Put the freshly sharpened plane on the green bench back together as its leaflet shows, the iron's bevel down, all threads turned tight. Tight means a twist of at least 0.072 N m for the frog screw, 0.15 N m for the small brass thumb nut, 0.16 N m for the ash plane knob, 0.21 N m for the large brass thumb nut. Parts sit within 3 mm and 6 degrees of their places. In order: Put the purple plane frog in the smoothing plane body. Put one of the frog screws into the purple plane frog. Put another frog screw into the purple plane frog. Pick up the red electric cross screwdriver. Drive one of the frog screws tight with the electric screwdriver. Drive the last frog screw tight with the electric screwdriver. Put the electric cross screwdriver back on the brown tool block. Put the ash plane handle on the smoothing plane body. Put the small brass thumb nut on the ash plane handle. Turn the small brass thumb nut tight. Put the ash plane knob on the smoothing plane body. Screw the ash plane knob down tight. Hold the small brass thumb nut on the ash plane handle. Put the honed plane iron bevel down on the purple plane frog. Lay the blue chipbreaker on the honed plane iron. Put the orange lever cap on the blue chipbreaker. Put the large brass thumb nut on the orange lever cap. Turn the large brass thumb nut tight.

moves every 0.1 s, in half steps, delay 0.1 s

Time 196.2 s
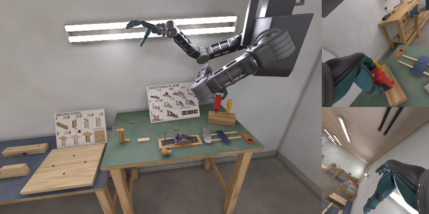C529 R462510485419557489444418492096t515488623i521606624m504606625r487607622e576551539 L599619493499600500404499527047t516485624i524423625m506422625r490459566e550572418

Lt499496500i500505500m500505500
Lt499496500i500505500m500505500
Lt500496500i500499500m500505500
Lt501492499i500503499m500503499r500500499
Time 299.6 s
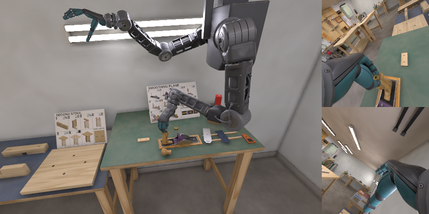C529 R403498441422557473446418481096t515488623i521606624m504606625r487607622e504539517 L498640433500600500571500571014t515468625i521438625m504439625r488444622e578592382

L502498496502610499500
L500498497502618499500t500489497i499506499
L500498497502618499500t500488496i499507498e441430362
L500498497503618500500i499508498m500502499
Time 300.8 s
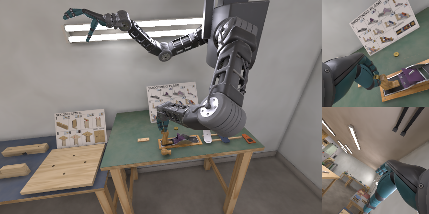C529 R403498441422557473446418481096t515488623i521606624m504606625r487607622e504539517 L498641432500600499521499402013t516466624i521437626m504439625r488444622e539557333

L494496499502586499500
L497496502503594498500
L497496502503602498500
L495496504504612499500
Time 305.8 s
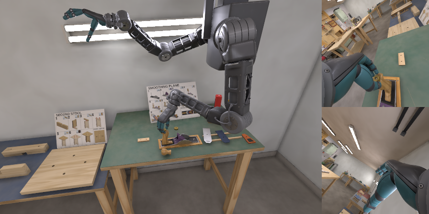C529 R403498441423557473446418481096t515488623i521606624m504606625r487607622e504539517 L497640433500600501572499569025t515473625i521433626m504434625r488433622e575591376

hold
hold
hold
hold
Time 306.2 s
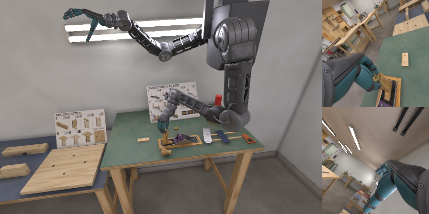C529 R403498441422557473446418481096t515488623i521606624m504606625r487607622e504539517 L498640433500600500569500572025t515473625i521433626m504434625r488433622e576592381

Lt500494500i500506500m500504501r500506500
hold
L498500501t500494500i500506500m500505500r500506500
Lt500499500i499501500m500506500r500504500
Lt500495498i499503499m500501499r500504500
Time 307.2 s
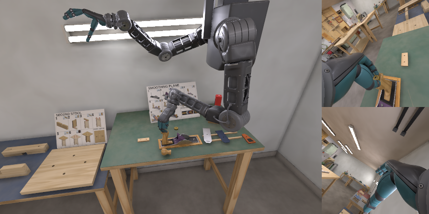C529 R403498441422557473446418481096t515488623i521606624m504606625r487607622e504539517 L498640433500600500569500572015t515468624i521439625m504439625r488444622e575592381

L500500497502594499500e481468379
L502500496503614500500
L500498497503618500500t500490497m501502499e450434357
L500498497502618499500t500489496i499507498
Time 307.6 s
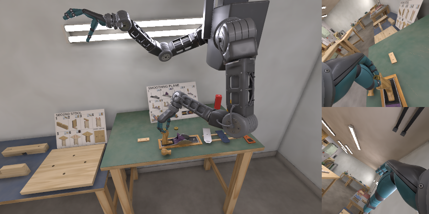C529 R403498441422557473446418481096t515488623i521606624m504606625r487607622e504539517 L498640433500600499596500527014t516468624i521439625m504439625r488445622e572587362

L500498497502618499500t499488497m500503499
L500498497504618499500t499489497e408408404
L499498496504614499500i500508498
L496498495503600498500
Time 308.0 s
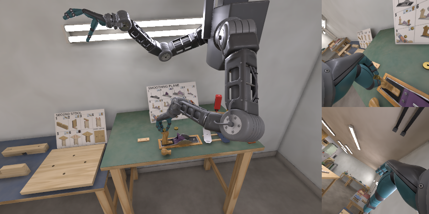C529 R403498441422557473446418481096t515488623i521606624m504606625r487607622e504539517 L498640433500600499585499447013t516467624i521438626m503439625r488445622e558571339

L498498497503588498500
L495498496503582498500
L495498496504580499500
L495498496502578499500e425462514
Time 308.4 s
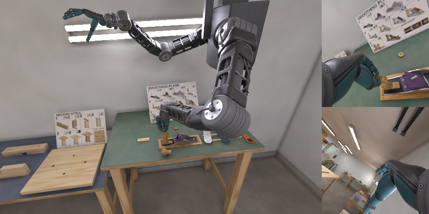C529 R403498441422557473446418481096t515488623i521606624m504606625r487607622e504539517 L498641432500600499535499406013t516466624i521438626m503439625r488445622e540557333

L494498499502582499500
L493496500502588499500
L494496502503594500500
L495498504503602500500
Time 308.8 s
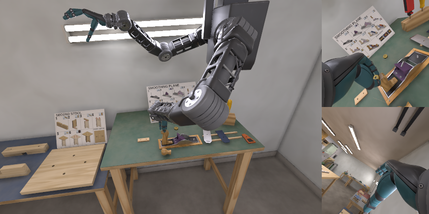C529 R403498441422557473446418481096t515488623i521606624m504606625r487607622e504539517 L497641432500600499479499402013t516466624i521438626m503439625r488445622e527553337

L495498504502612499500
L496498505502618499500t498490497i499509497m501503499e431508585
L496498505502620499500
L498498504502620499500
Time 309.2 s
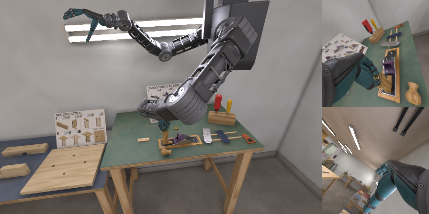C529 R403498441422557473446418481096t515488623i521606624m504606625r487607622e504539517 L497641432500600500418500443013t516467624i521438626m504439625r488445622e516556350

L499498506502618499500e446496588
L501498504502618499500e447484585
L501498504502614499500
L502498503500578500500
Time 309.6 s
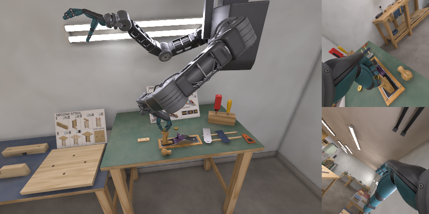C529 R403498441422557473446418481096t515488623i521606624m504606625r487607622e504539517 L497641433500600501402500520013t515467624i521439626m504439625r488445622e505555367

L502498503498536501500e486490525
hold
L501498502499502498500
Lt498490497i500506498m500502499
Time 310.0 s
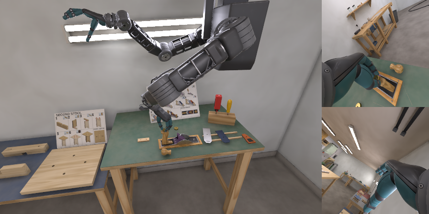C529 R403497441422557473446418481096t515488623i521606624m504606625r487607622e504539517 L497640433500600500415500553013t515467625i521439625m504439625r488445622e501552374

Lt498492497
Lt499495499i500503499m500501500
Lt500499500i499500500m500501500
Lt500502500i500498500m500498500r500498500
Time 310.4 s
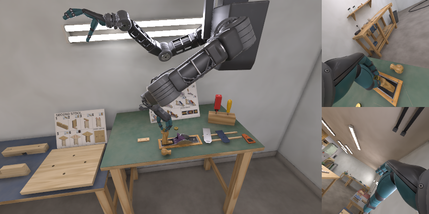C529 R403497441422557473446418481096t515488623i521606624m504606625r487607622e504539517 L497640433501600500415501553015t515468625i521439625m504439626r488445622e501553374

Lt500503500i500496500m500496500r500495500
Lt500504500i500495500m500495500r500494500
Li500497500r500496500
Lr500492500
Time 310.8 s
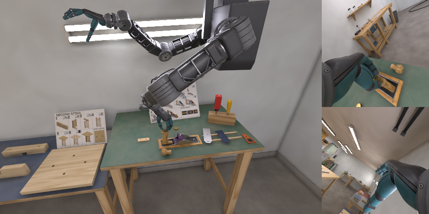C529 R403498441422557473446418481096t515488623i521606624m504606625r487607622e504539517 L497640433501600500415501553023t515472625i521434626m504435626r488439622e501553374

Lr500494500
L500500500500480500500
L500500500498436501500
L498500497498400501500
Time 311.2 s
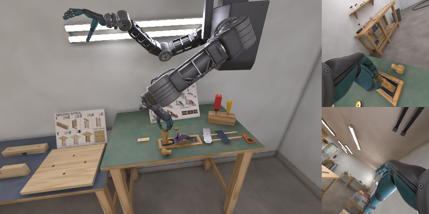C529 R403498441422557473446418481096t515488623i521606624m504606625r487607622e504539517 L497640433501600500411501545025t515473625i521434626m504434626r488433622e501553373

L499500496498384501500e539508423
L500500497497382500500
L499498498497382500500t500499500
L500500497500382500500
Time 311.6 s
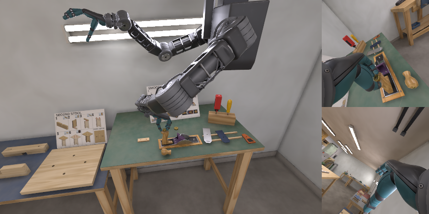C529 R403497441422557473446418481096t515488623i521606624m504606625r487607622e504539517 L497640433500600499405500468025t515473625i521434626m504434626r488433622e509554359

L500500497500382500500e562488413
L502500499500386500500
L500498500498394501500
L503498500498402501500e563496447
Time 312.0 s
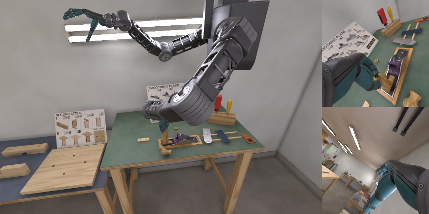C529 R403497441422557473446418481096t515488623i521606624m504606625r487607622e504539517 L497640432501600499457499410024t515472625i521434626m504434626r488433622e521553343

L503500500500412500500e573516460
L504500499501420502500e576528471
L503502500500424503500
L503500500498424501500
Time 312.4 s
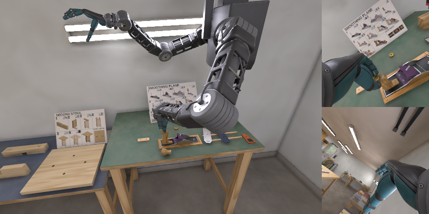C529 R403498441423557473446418481096t515488623i521606624m504606625r487607622e504539517 L497640432501600499516499401024t515472625i521433626m504434626r488433622e534555334

L502500503498420501500e576544501
L502500503498416501500
L502502503498404501500
L500502503498392501500
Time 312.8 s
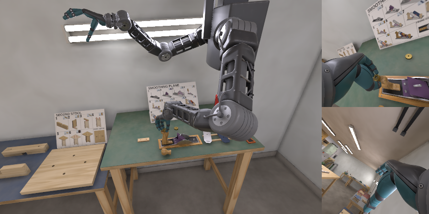C529 R403498441423557473446418481096t515488623i521606624m504606625r487607622e504539517 L498640432501600500567499426024t515472625i521434626m504434626r488433622e548563334

L500500503497382502500
L501500504497380502500
L500500503497382502500
L500502503496382501500e556568641
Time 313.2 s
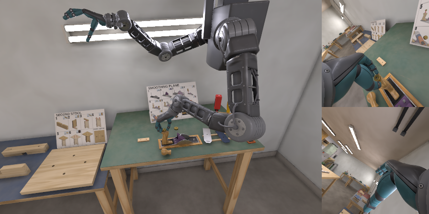C529 R403498441423557473446418481096t515488623i521606624m504606625r487607622e504539517 L497640432500600501600500497024t515472625i521434626m504434626r488433622e568580349

L500502503497382500500
L499502506497388500500
L502502503497428500500
L502500503497470500500
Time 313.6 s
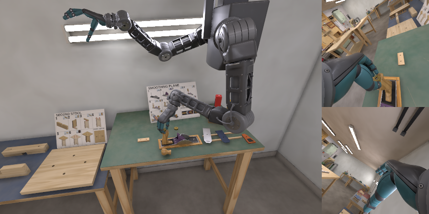C529 R403498441423557473446418481096t515488623i521606624m504606625r487607622e504539517 L497640433500600501573500568024t515472625i521434626m504434626r488433622e577591377

hold
hold
L501500504
hold
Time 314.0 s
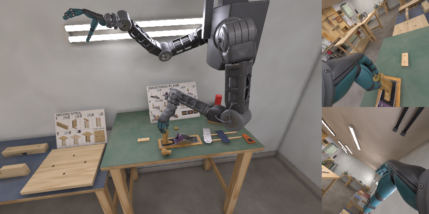C529 R403498441422557473446418481096t515488623i521606624m504606625r487607622e504539517 L498640433500600500569500572024t515472625i521434626m504434626r488433622e578592382

Lt500493500i500506500m500506500r500506500
hold
Lt500493500i500506500m500506500r500506500
Lt500496498i500502499m500501499r500506500
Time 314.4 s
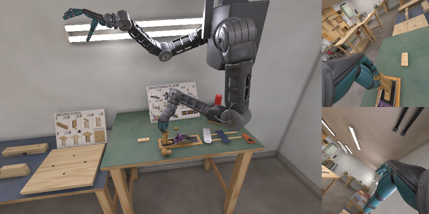C529 R403498441422557473446418481096t515488623i521606624m504606625r487607622e504539517 L498640433500600500569500572016t515469625i521437626m504439626r488438622e578592382

Lt501492497i499504498m500501499
Lt501487496i499507498m500502499
Lt501487496i499507498m500502499
Li500508498
L499500498500508500500m500502499
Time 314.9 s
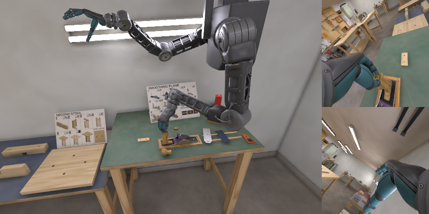C529 R403498441422557473446418481096t515488623i521606624m504606625r487607622e504539517 L498640433500600500569500572014t515467625i521438626m504439625r488443622e578592382

L499500498500546500500e489490438
L500498497502586499500
L499498496502612499500
L500498497502618499500e453440355
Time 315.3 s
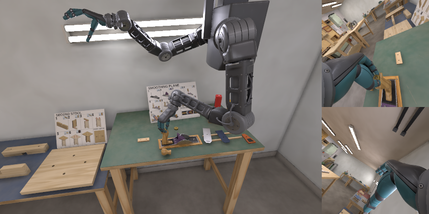C529 R403498441422557473446418481096t515488623i521606624m504606625r487607622e504539517 L498640433500600500587500549014t515467624i521438626m504439625r488443622e576590372

L500498497503618500500
L500498497504618499500
L500498497503618498500
L499498496503616498500e394408419
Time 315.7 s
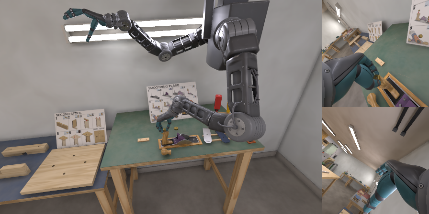C529 R403498441422557473446418481096t515488623i521606624m504606625r487607622e504539517 L498641433500600499595500470013t516467624i522438626m504440625r488443622e565577345

L498496497503604498500
L498496497504590499500
L499498498504584499500
L496496498503580498500
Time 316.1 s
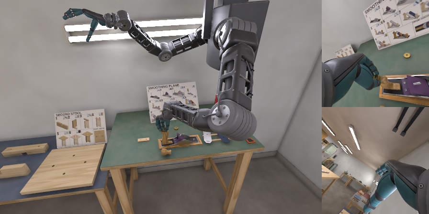C529 R403498441422557473446418481096t515488623i521606624m504606625r487607622e504539517 L498641433500600499550499414014t515467624i522437626m504439625r488443622e546561334

L496496498502578499500t500490497i499509497m501503499e424460512
L497498500502580499500
L496496501502588499500
L497496502503596498500
